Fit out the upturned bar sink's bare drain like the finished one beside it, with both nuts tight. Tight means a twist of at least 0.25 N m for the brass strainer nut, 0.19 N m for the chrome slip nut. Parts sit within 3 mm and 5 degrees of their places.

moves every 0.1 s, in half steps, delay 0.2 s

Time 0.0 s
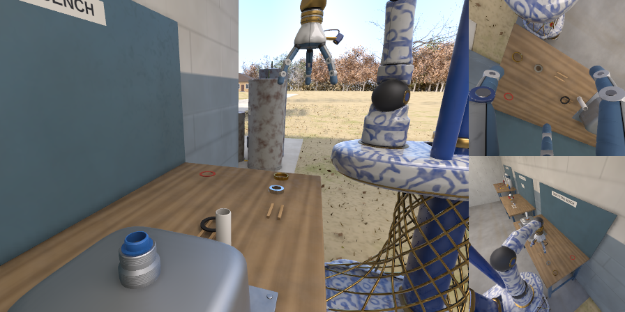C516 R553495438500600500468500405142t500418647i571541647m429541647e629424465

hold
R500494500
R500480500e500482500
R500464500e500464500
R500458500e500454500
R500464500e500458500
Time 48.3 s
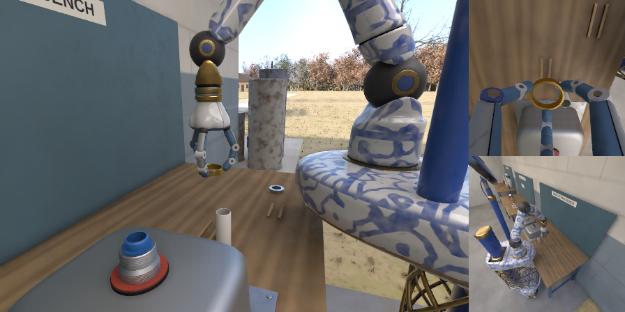C516 R484544380500600500575500434053t500466646i529517646m469518646e542425387

R468480396497466501500
R469482397497466501500
R472482396498468499500
R475484395500468500500
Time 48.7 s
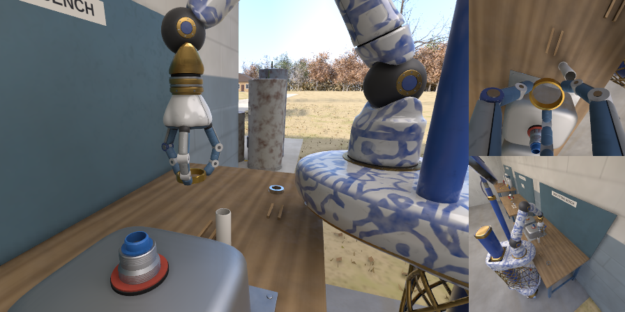C516 R475540356501600500590499456053t500466646i529517646m469518646e537428381

R476486393499466502500e475522456
R478488393499466502500
R482488394497468501500
R485492405497470501500
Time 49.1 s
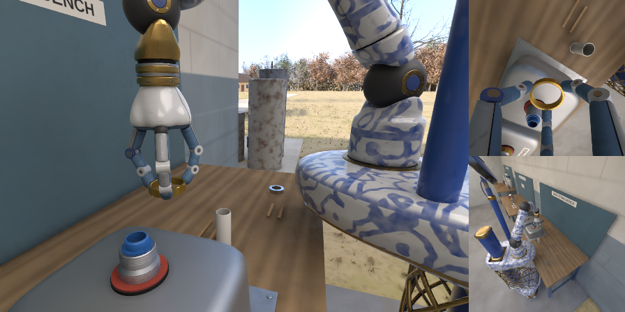C516 R471537336501600501597500476053t500466646i529517646m469518646e531433372

R489494420499472502500
R492496440499478502500
R495498457497484501500
R497500479
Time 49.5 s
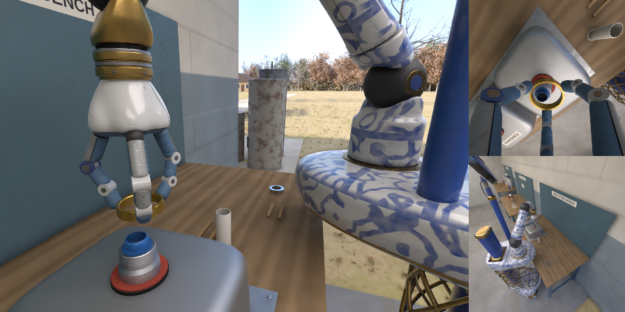C516 R468536318500600500600500497053t500466646i529517646m469518646e526439365

R499498493500498500500
hold
hold
R503508499
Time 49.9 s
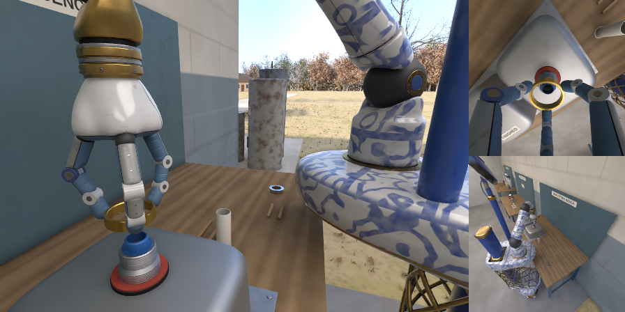C516 R468536316500600500600500499053t500466646i529517646m469518646e525441363

R506518496
R507528495
R506534496
R504538497
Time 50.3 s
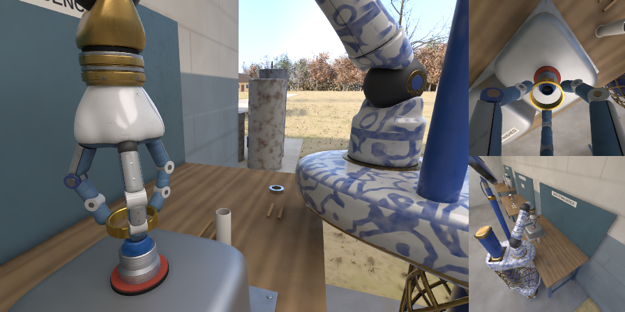C516 R468539315501600500600499499053t500466646i529517646m469518646e524441363

R502538501
R502534501
R502528501
R500522500
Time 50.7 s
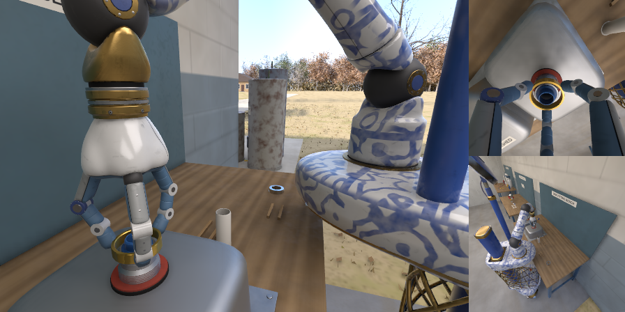C516 R469547315501600500600499499053t500466646i529517646m469518646e522444362

R500514500
R500508500499500502500
R500506500
hold
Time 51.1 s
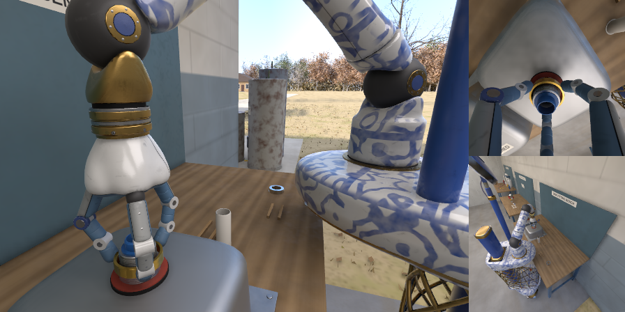C516 R469551315500600500600500499053t500466646i529517646m469517646e521446361

hold
R501502503501546498500
R501502503501592498500e515494474
R501502503501614498500
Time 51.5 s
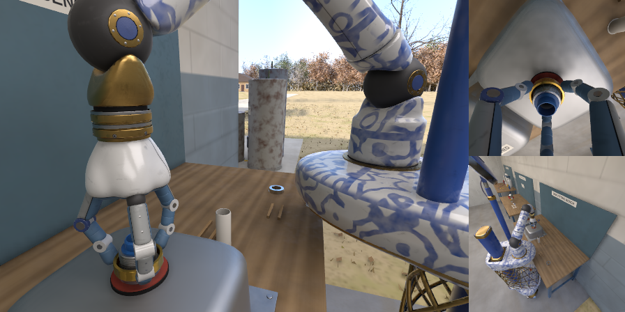C516 R469551315500600500598500478053t500467646i529517646m469518646e521446360

R501502503500616500500
R501502503500618500500
R504502502501618498500
R502502501499616497500e518500469
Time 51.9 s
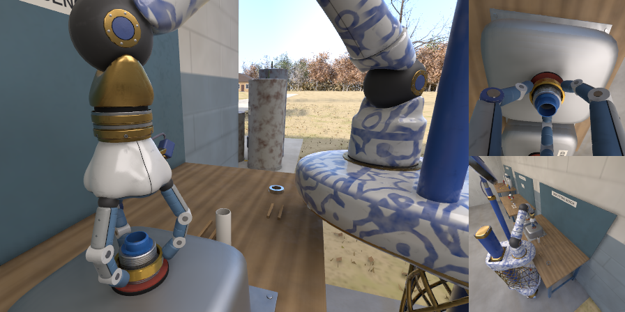C516 R469551315499600500550500413053t500467646i529517646m469518646e525444354

R501502503499616497500
R502502501501616498500
R502502501501616498500i480490492
R501502503501616498500
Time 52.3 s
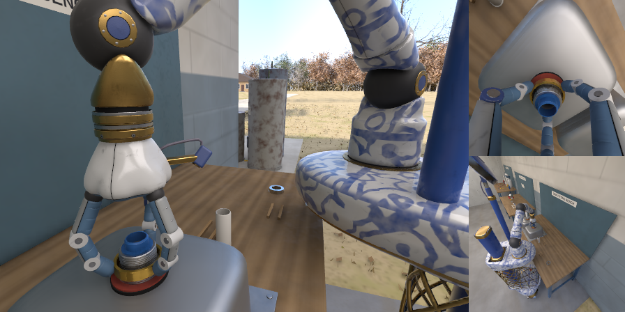C516 R469551315500600500479500402053t500467646i530517646m470519646e529444348

R501502503501616498500
R501502503500616500500e519506467
R501502503500616500500
R499502502500616500500
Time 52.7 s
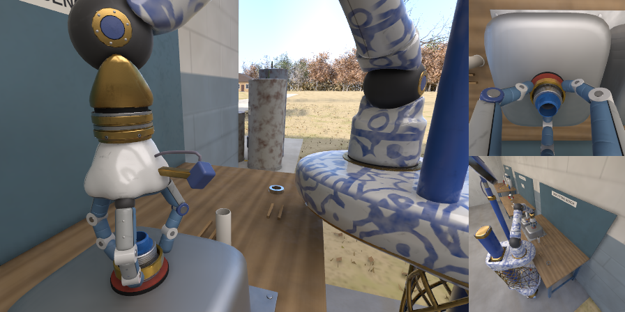C516 R469551315500600500409500459053t500467646i530517646m470519646e532445343

R499504502499616497500
R499504502499616497500
R498504504500616500500t500513496i479491493m518487493e516514468
R498504504502616501500
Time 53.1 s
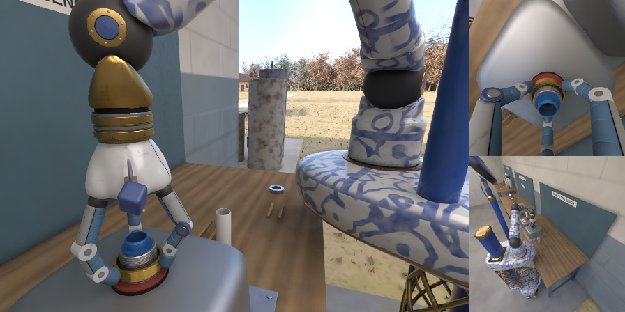C516 R469552314500600499408501540053t500467646i531517646m471518646e535447337

R498502504501616498500
R498504504501616498500
R500504504500616500500t500511497i483494495m513491495
R500504504500616500500t500505499i495498499m505498499e516520468
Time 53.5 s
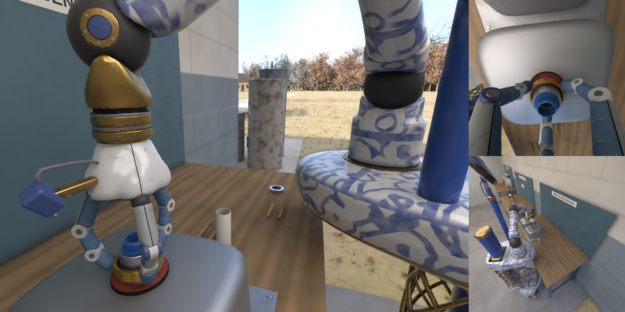C516 R469552314500600500468500595053t500466646i530516646m470517646e538450331

R500504504501602498500t500501500i501501500m500501500
R501504503503524499500t500500499i502501500m500502500
R501504503502440501500t500499500i502502500m499502500
R500500500499394502500t500499500i502501500m499502500
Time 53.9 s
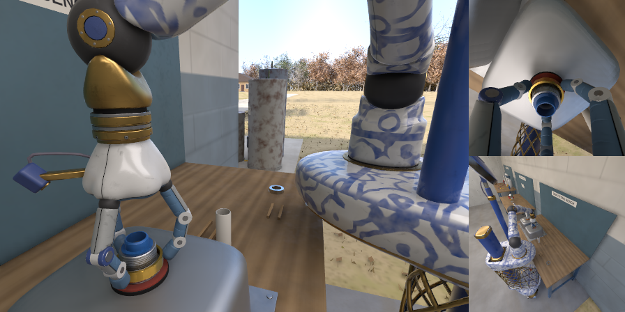C516 R469552315500600500515500599056t500463646i532517646m469518646e541452327

R502498501500384500500t500498500i503502500m498502500
R502498501500384500500m498501500
R502500501500384500500e486488524
R500500500499384502500
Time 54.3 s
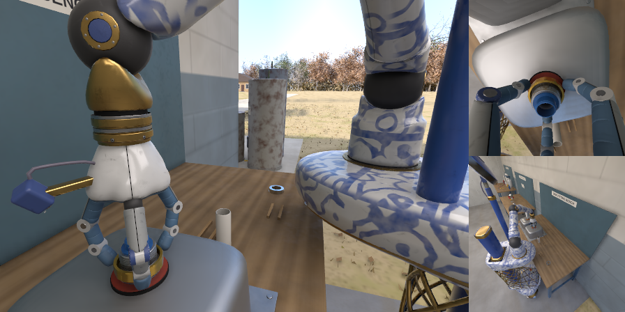C516 R469552315500600500440500580062t500461646i534518646m467520646e537449332

R503500499499384502500t500499500i500501500m499500500
R502498501500384500500m499500500
R502498501500384500500
R500500500500386500500m499500500e486494524
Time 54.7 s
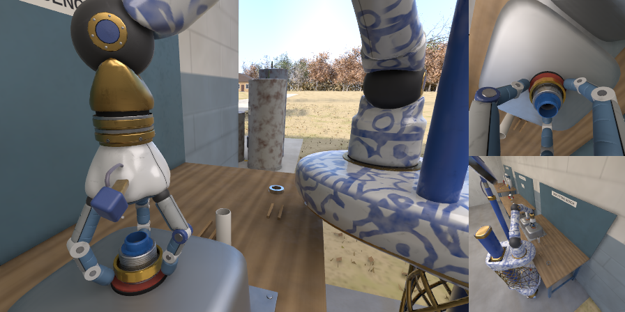C516 R469552315500600500400500509063t500460646i534519646m466520646e535446338

R500498500500386500500
R502498501500384500500
R499500502500384500500
R499500502500386500500
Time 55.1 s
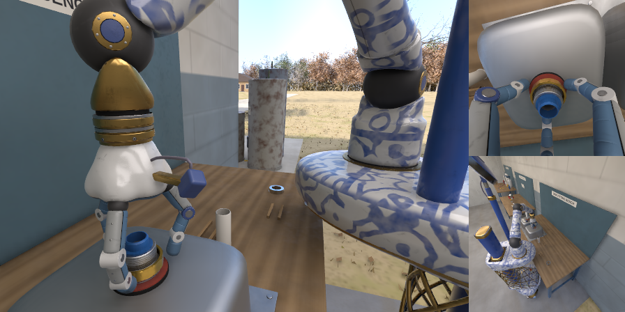C516 R469552315500600500434500425064t500460646i534520646m466520646e531445344

R500500500500386500500e486498524
R502498501499384502500
R500500500499384502500
R499500502500386500500
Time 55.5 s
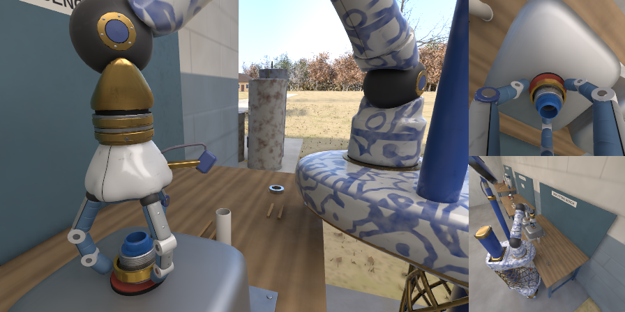C516 R469552315500600500501500400064t500460646i534520646m465520646e528444350

R498500499500386500500
R500498500500384500500e486504524
R500498500499384502500t500502500i498499500m502499500
R500500500499386502500t500504500i496498500m504498500
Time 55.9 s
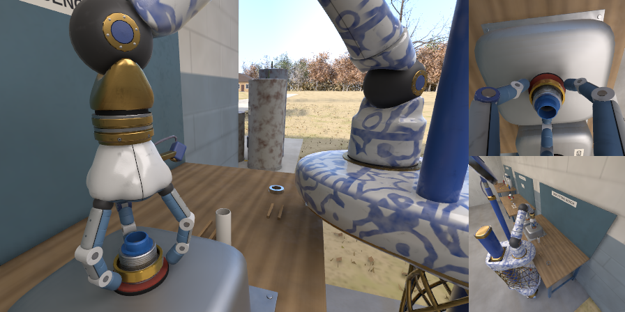C516 R469552315500600500581500441064t500460646i534520646m465520646e524445356

R500500500500392500500t500505500
R500500500500430500500t500504500i496498500m504498500
Rt500504500i497498500m499501500
Rt500499500i497498500
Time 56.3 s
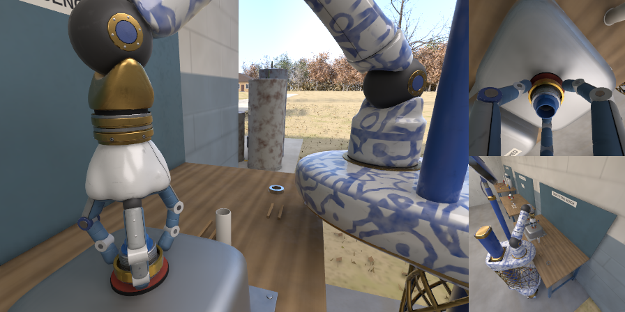C516 R469552315500600500600500498057t500464646i531518646m467519646e521446361

Rt500502500m504498500
R500498500500508500500t500509497i490495497m512493497
R500500500500546500500t500516495i484491494m519489494
R499500502500588500500t500516495i482490493m519488493
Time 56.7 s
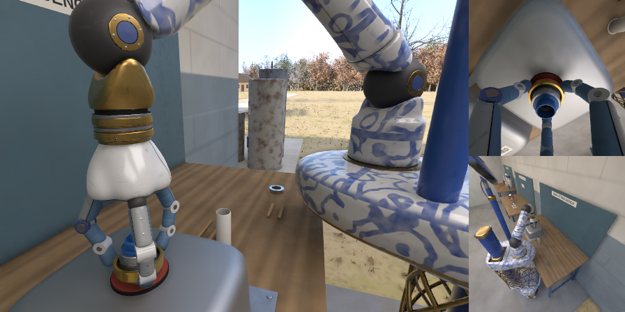C516 R469552315500600500600500494054t500465646i529516646m469519646e521446361

R502498501500612500500e520492470
R502500501501616498500m518487493
R502500501501616498500
R501500503501616498500
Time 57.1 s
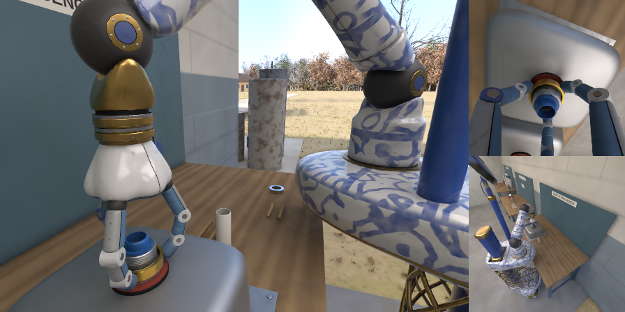C516 R469552315500600500566500425052t500466646i528516646m469519646e524445356

R501500503500616500500
R501500503500616500500e521498468
R501500503501614498500
R499500502501614498500
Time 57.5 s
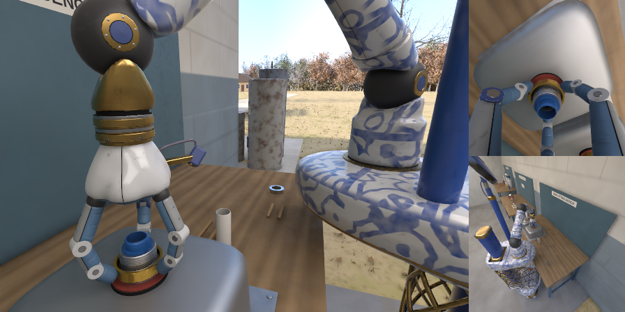C516 R469552315500600500499500400052t500467646i528517646m469519646e528444350

R499500502501616498500
R501500503501616498500i481489493m517485493
R500500504500616500500e518504469
R500500504500616500500
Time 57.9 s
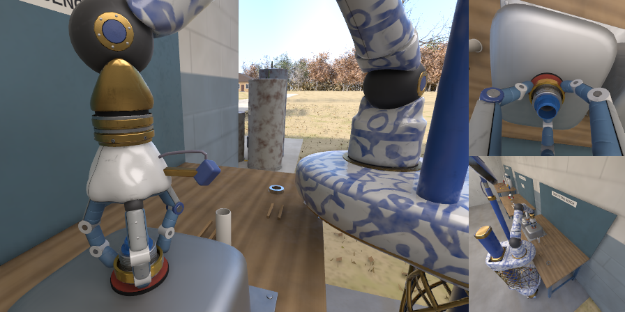C516 R469552314500600500419500441052t500467646i529517646m470519646e531445344

R500500504501616498500
R500500504501616498500
R500502504501616498500
R500502504501616498500e516514468
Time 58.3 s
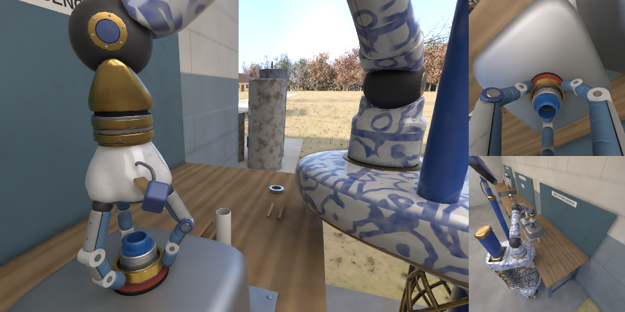C516 R469552314500600500401500510052t500466646i530516646m470519646e534447338

R500502504501616498500i480491492m515485493
R500502504500616500500
R502502505500614500500
R503500504501614498500t500512497i485494495m512490496
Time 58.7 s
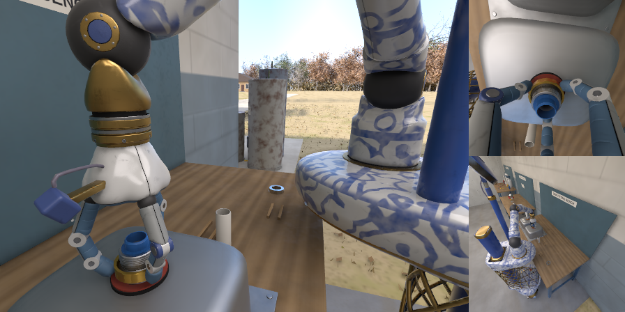C516 R469552314500600499450501586052t500465646i529515646m470517646e537449332

R503502504501616498500t500504499i495498499m504497499e514522469
R501502503501602498500t500500499i501500500m500501500
R501502503500524500500t500499500i502501500m499501500
R502500501500438500500t500499500m499501500
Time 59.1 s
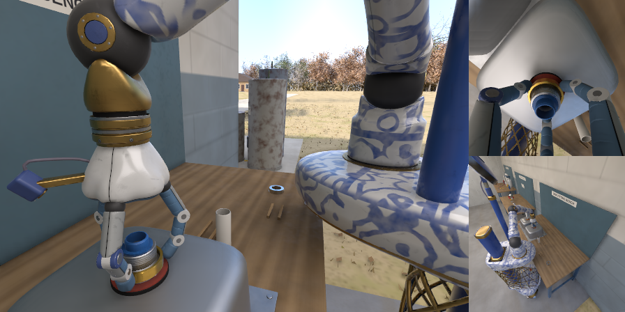C516 R469552315500600499517501599055t500464646i530515646m469518646e540453327

R502500501502392501500t500499500i502501500m498501500
R503500499502384501500t500498500i503502500m498502500
R503498499500384500500m499501500e488486523
R502498501498384499500
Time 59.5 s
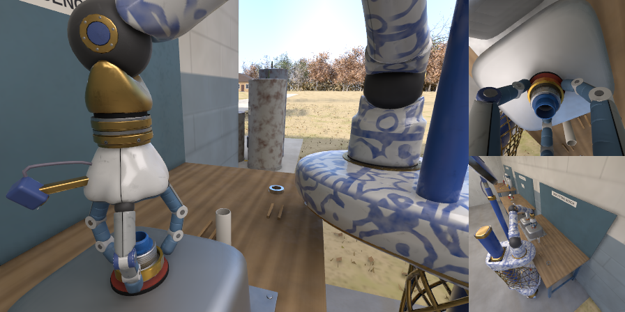C516 R469553315500600500449500586061t500461647i533518646m467520646e538450331

R502498501497384501500i502501500m499500500
R502498501499384502500i501501500
R500498500500384500500
R500500500500386500500i500501500e486494524
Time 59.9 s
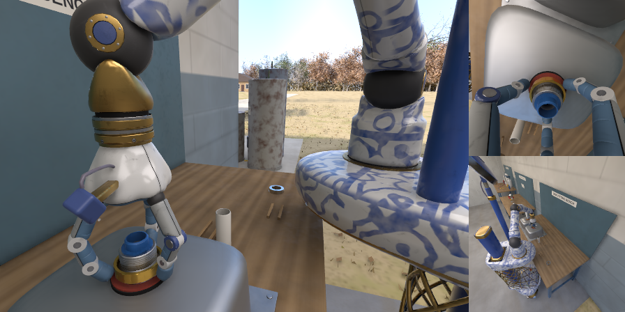C516 R469552315500600500402500519063t500460647i535519646m466520646e535447337

R500500500500386500500m499500500
R502498501499384502500t500499500
R501498503499384502500
R501498503500386500500
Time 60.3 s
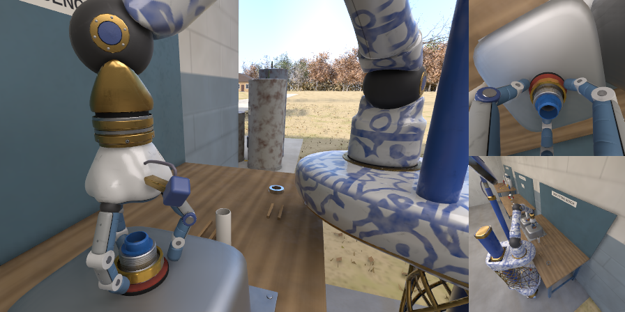C516 R469552315500600500420499440064t500460647i534519646m466520646e532445342

R500500500500386500500
R500500500500384500500e486498524
R499498502500384500500
R500498500499386502500
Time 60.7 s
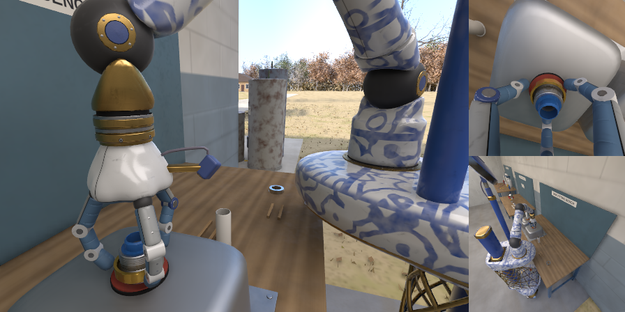C516 R469552315500600500480500402064t500459647i534519646m465520646e528444348

R500500500499386502500
R500498500500384500500
R500498500500384500500e484504523
R500500500499386502500t500503500i498499500m502499500
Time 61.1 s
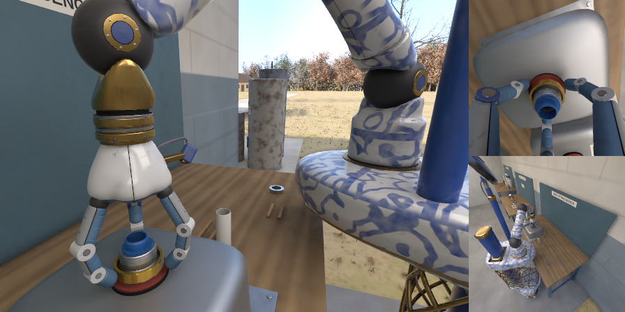C516 R469552315500600500559500419064t500459647i534519646m465520646e525445355

R500500500499386502500t500505500i496498500m504498500
R500500500499392502500t500505500
R498498499500430500500t500505500i496498500m500500501
Rt500502500i496498500
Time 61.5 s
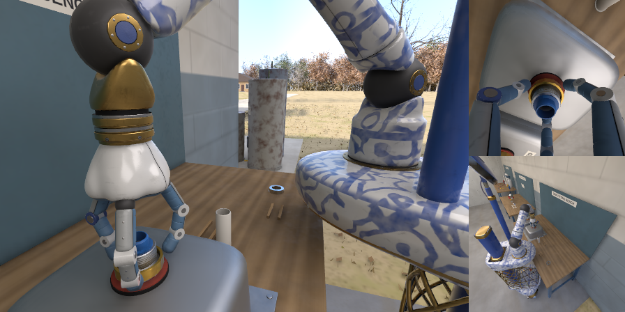C516 R469552315500600500600500495057t500464647i531518646m467519646e521446360

R500500500500496500500t500499500
Rt500506498i494496498m508496498
R502500501500508500500t500512496i487492495m515491495
R502500501500548500500t500517495i481489493m521488493
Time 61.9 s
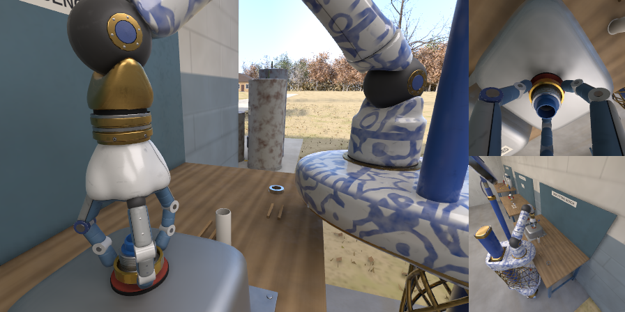C516 R469552315500600500600500500056t500464647i530517646m467519647e521446361

R502500501500590500500m519489493
R502498501500612500500
R502500501501614498500e521494468
R502500501501614498500
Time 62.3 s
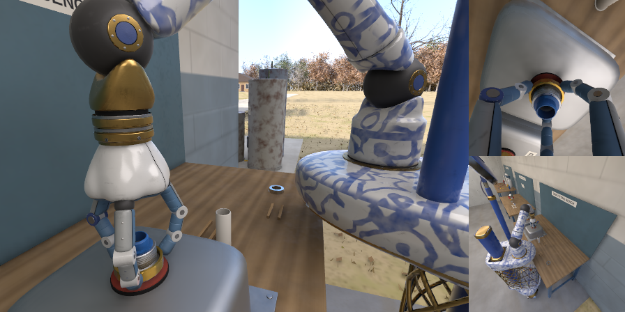C516 R469552315500600500580500440053t500466646i529517646m469518646e523445357

R502500501501616498500
R501500503500616500500
R501500503500616500500
R501500503501616498500
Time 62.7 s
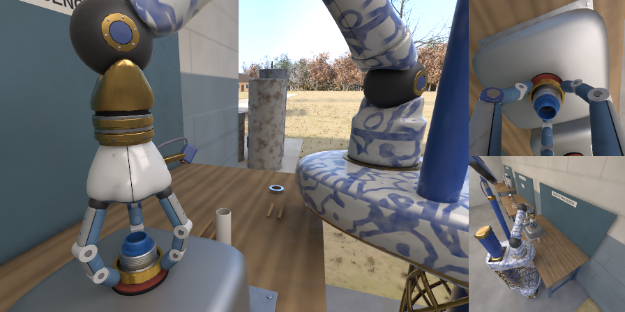C516 R469552315500600500510500401053t500467646i529517646m469519646e527444351

R499500502501616498500i481488492m518487493e519504467
R499500502500616500500
R499500502500616500500
R499500502501616498500
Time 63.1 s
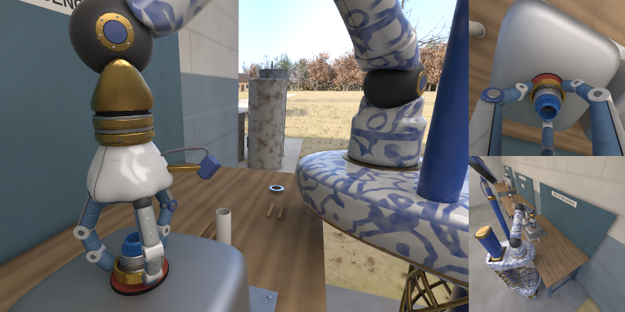C516 R469552315500600500441500419053t500467646i530517646m470519646e531445345

R499500502501614498500
R500500504500614500500i480490492m516486493
R500500504500616500500e519510467
R500502504501616498500
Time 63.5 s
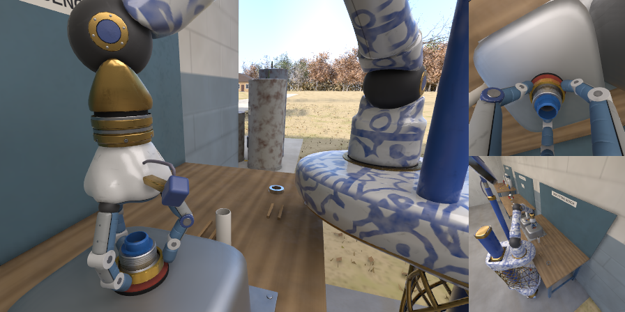C516 R469552314500600499400500499053t500467646i530517646m470519646e533446340

R500502504501616498500
R500500504501616498500
R500502504503616499500
R500502504503616499500i479490492m515488494
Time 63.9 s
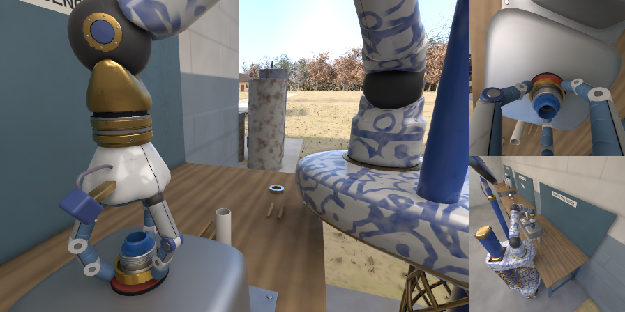C516 R469552314500600499425501567053t500466646i530516646m470518646e537448333

R500500504500616500500t500512497i484493495m512491497e517516471
R502502505500614500500t500504499i495498499m504497499
R502502505501600498500t500500499i501500500m500501500
R501502503501524498500t500499500i502501500m500501500
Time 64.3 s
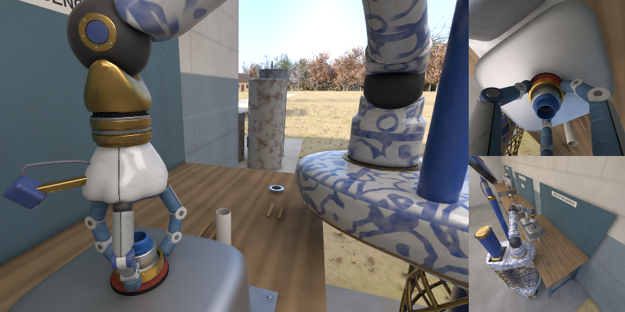C516 R469552314500600499499501600054t500465647i530516646m469517646e540452328

R501502503502438501500t500499500i502502500m499501500
R502500501500392500500t500499500i502501500m498502500e490486520
R503500499500384500500t500498500i503502500m497502500
R502498501500384500500m499501500
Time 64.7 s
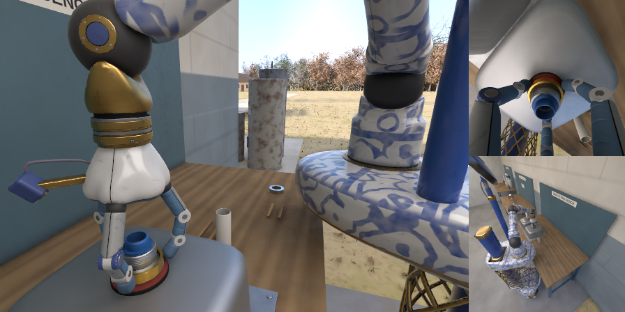C516 R469553315500600500478500597059t500462647i532517646m468519646e539451329

R502498501499384502500
R500498500499384502500t500499500i501501500m499500500
R501500498500386500500
R502500501500386500500t500499500i501501501e486492524
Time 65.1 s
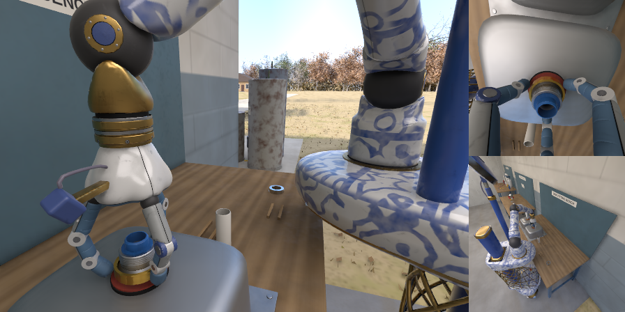C516 R469553315500600500408500539063t500460647i534519646m466520646e536448335

R502500501500384500500
R502500501500384500500
R499498502500386500500
R499498502500386500500
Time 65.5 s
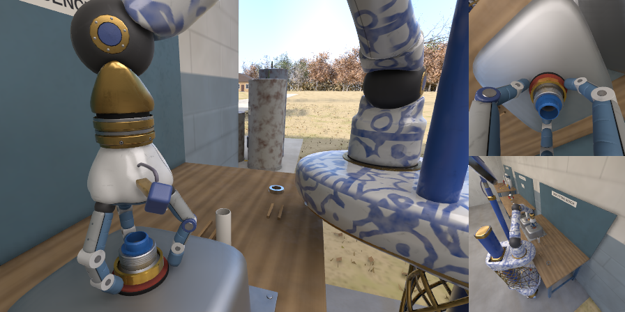C516 R469553315500600500409500458065t500460647i536520647m465520646e533446340

R502498501499384502500
R502500501500384500500e486496524
R500500500500384500500
R498500499500386500500
